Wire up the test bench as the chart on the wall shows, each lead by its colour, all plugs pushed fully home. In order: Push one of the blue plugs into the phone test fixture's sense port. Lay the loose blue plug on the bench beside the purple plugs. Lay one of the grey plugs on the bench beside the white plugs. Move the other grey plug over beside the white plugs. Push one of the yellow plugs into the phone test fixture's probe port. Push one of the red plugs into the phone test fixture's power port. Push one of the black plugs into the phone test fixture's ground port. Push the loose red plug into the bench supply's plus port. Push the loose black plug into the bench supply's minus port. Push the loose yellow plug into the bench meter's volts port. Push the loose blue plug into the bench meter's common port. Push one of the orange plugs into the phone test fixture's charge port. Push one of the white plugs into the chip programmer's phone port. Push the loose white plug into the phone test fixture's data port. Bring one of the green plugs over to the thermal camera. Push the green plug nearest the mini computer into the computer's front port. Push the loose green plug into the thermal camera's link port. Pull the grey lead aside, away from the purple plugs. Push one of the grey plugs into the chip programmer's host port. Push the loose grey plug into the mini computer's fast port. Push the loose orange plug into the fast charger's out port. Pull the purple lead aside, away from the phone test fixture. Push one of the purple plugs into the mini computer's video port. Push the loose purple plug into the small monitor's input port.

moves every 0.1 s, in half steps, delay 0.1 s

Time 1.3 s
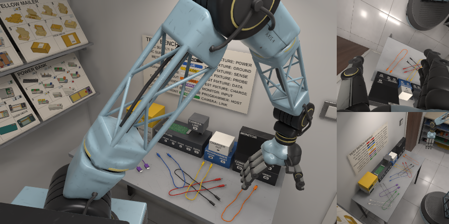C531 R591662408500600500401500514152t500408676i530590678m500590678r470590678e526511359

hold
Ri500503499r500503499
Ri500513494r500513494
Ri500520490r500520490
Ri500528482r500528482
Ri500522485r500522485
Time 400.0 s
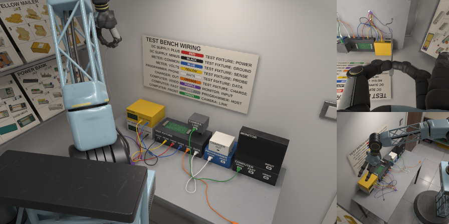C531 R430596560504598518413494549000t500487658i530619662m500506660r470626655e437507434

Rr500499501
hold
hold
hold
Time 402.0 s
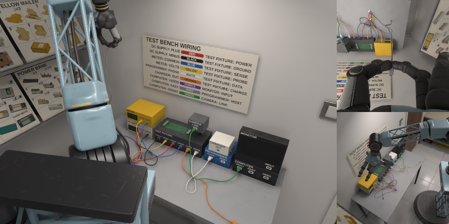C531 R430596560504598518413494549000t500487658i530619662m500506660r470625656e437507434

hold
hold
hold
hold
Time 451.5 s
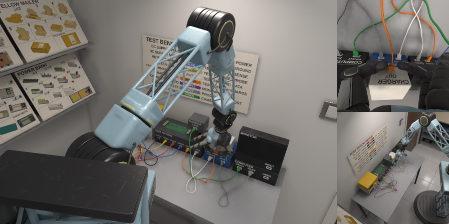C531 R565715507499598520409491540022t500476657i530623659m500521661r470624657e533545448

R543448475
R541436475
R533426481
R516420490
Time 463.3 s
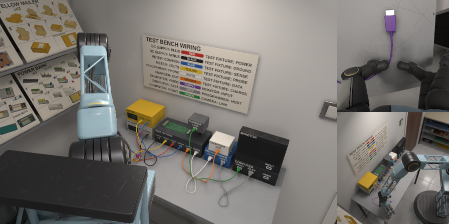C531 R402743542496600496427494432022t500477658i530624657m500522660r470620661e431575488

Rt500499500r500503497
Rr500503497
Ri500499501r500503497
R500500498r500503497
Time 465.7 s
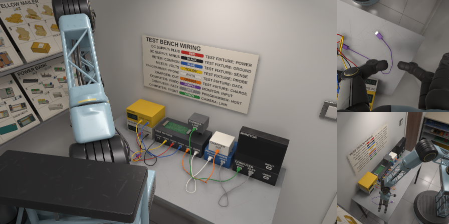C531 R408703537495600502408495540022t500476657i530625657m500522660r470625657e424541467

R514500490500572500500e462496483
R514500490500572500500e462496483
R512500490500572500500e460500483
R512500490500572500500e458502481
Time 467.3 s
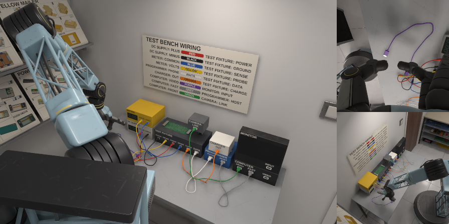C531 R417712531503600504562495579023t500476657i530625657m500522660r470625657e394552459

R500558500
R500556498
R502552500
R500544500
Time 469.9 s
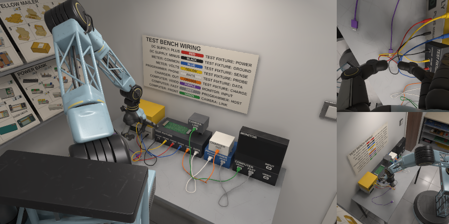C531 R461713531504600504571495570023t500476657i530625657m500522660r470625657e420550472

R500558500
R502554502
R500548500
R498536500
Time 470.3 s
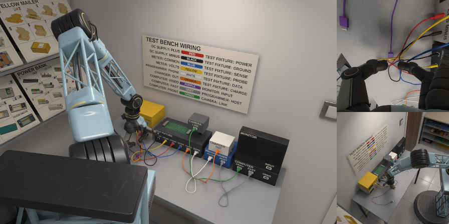C531 R461725531504600503572495569023t500476657i530625657m500522660r470625657e422558478

R500520498
hold
R500500500
hold
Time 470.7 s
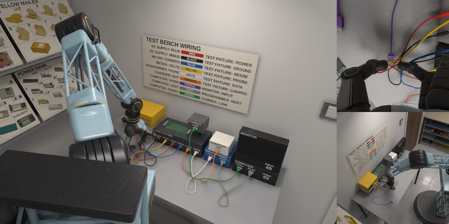C531 R461727531504600504572494569023t500476657i530625657m500522660r470625657e423559479

hold
hold
hold
R498524502
R496550504
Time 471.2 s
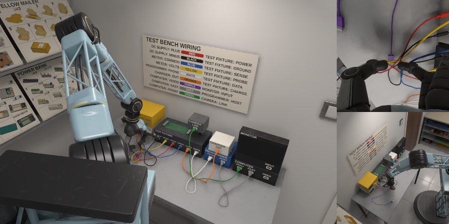C531 R460728531504600504572494569023t500476657i530625657m500522660r470625657e423560479

R494568506
R496564506e505552524
R498548502m500499500
R498532498
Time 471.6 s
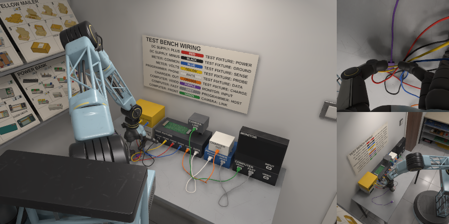C531 R459741533504600504572494570023t500476657i530625657m500523660r470625657e424570484

R498520498
R500516496m500498500
hold
Ri500498501m500498501
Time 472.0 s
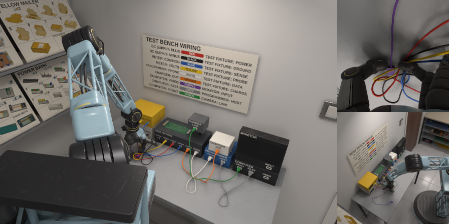C531 R459742533505600505572493569023t500476657i530626656m500522659r470625657e424571485

R500510494
hold
Rm500498502
Ri500501499
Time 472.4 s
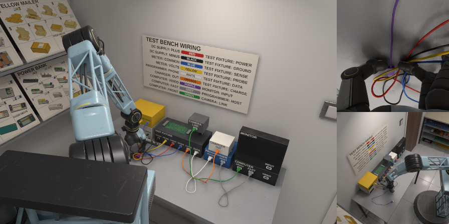C531 R459743533505600505572493569023t500476657i530623658m500522659r470625657e425571485

Ri500502499
hold
Ri500501499m500497502
hold
Rt500501500i500499501m500500501
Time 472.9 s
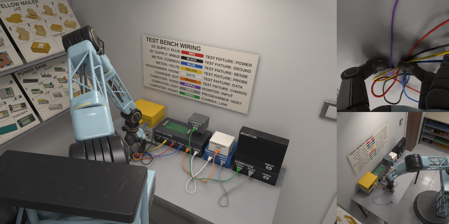C531 R459743533505600505572493569023t500476657i530624657m500522660r470625657e424571485

R500506496t500505500
R500502496
hold
Rt500503500
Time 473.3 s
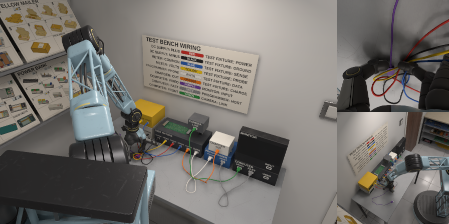C531 R459742533504600505572493569018t500481657i530626656m500522660r470625657e424571485

Rt500503500
hold
Rt500503500
hold
Rt500503500
hold
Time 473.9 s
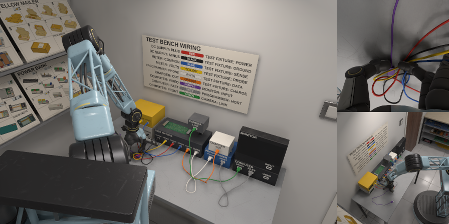C531 R459742533504600505572494569015t500484658i530626656m500522660r470625657e424571485

Rt500503500
hold
Rt500503500
R502502496t500498500m500499500
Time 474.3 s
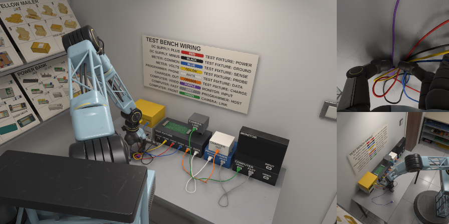C531 R459742533504600505572494569013t500486658i530626656m500522660r470625657e424571485

R502496496t500500499i500498502m500496499r500498502
R502488496t500501498i500495505m500493497r500494505
R500478496t500503498i500491507m500492497r500493506
R500470498t500503498i500491507r500493506
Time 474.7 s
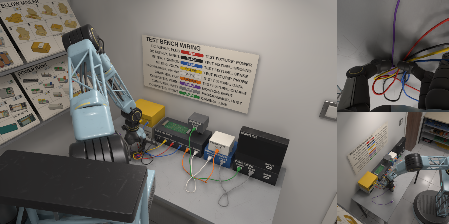C531 R460741532504600504572494569009t500486657i530622659m500519658r470621660e424569484

R500466500t500503499i500492506m500496499r500492506
R500468500t500503499i500492506m500497499r500492506
R500474500t500499502i500509492m500501503r500508493
R500480500t500501502m500499503
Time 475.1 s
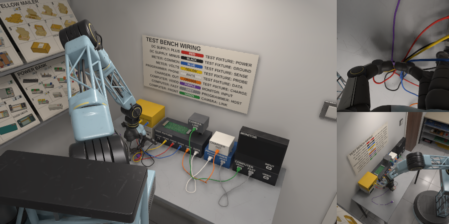C531 R459734532504600504572494569001t500489656i530612667m500513657r470613667e423564481

R502490500t500502502m500498503r500511491
Rt500503501i500505496m500496501
R500500500t500504500m500495500
Rt500504500m500495500
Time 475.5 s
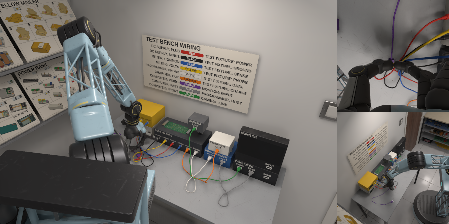C531 R460732532504600504572494569000t500491658i530625657m500512660r470625657e423563481

Rt500504500m500494500
Rm500494499
Rt500497499m500498498
Rt500493499m500502498
Rt500490499m500506498
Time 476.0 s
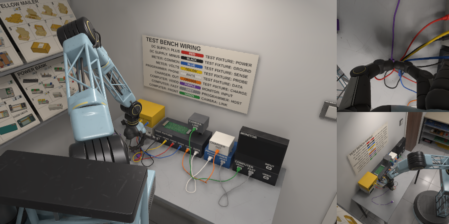C531 R459732532504600504572494569000t500489659i530625657m500511661r470625657e423563481

Rt500488501m500509499
Rt500490500m500509500
Rt500493499
hold
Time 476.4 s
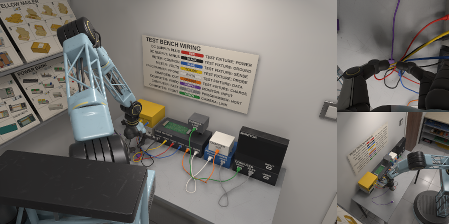C531 R459732532504600504572494569019t500478658i530625657m500520660r470625657e423563481

hold
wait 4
R500498500
R500494500
R500490498
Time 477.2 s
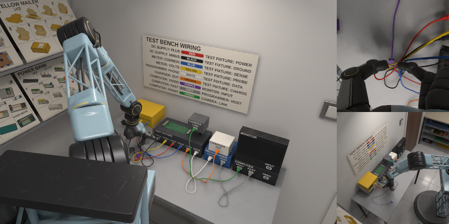C531 R459732532504600504572494569022t500476657i530625657m500521660r470625657e423563481

R500480494
R500470492
R498458488
R498448484e485460474
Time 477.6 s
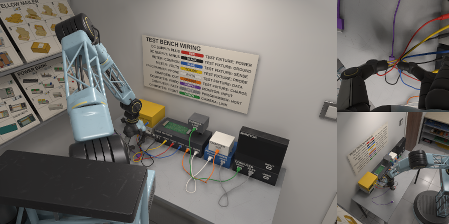C531 R459725530504600504572494569022t500476657i530625657m500521660r470625657e422558478

R495434480e479450463
R493424480e479444457
R488420486e477446455
R482424496498504500500e469456455
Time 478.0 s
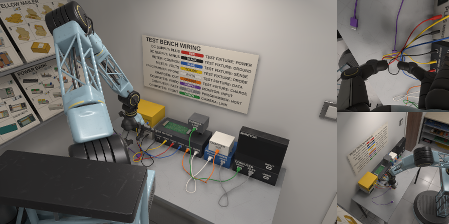C531 R457709527504600504572494569022t500476657i530625657m500521660r470625657e419546470

R442444500498510500500e441476454
R400464503498518500500e413496452
R370484503498522500500e397512451
R366496502500524500500e399524453
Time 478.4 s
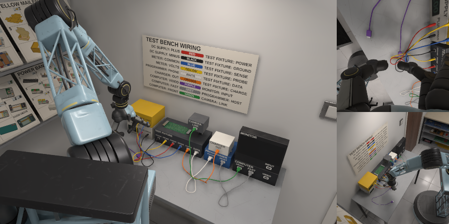C531 R437703527504600503580495559022t500476657i530625657m500521660r470625657e404544460

R374510503500522500500e409532460
R386522503500520500500e423538468
R422542502500514500500e450544491
R460556501e476544511
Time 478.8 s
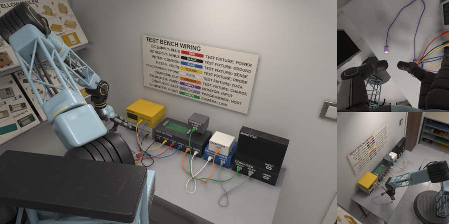C531 R417709528505600502587494548022t500476657i530625657m500521660r470625657e388551453

R490562500e495540524
R500558502500500502500e503536528
R500556500
R502554500
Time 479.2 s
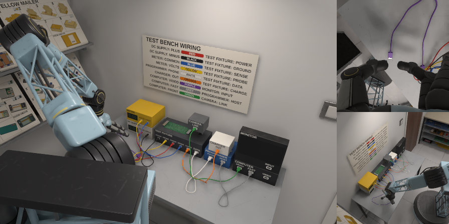C531 R417721528505600502587495548022t500476657i530625657m500521660r470625657e387560459

R500548500
R500536500
R500520498
hold
